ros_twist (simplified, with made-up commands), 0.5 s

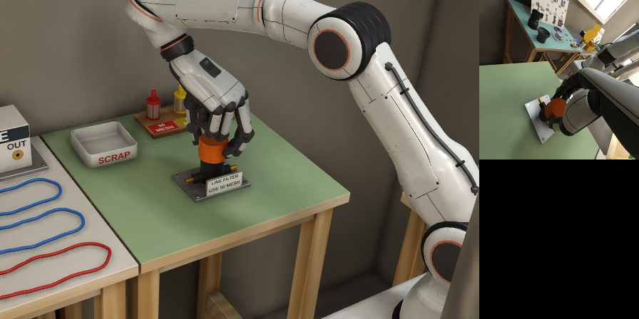R 597 118 95, 0 1 -100, -83 -56 0, 47, tips 24 29 177, 34 96 178, 9 99 177, -14 57 87, -30 57 78. Camera -466 824 873, 68 -49 -54, -54 -84 8

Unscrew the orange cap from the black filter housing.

twist: {linear: {x: 0.000, y: 0.001, z: 0.000}, angular: {x: 0.01, y: 0.00, z: 2.02}}
gripper: {position: 0.032}
thumb: {thumb_x: 0.000, thumb_y: 0.000, thumb_z: 0.000}
index: {index_x: 0.000, index_y: 0.000, index_z: 0.000}
middle: {middle_x: 0.000, middle_y: 0.000, middle_z: 0.000}
ring: {ring_x: 0.000, ring_y: 0.002, ring_z: -0.009}
little: {little_x: -0.002, little_y: 0.003, little_z: -0.009}
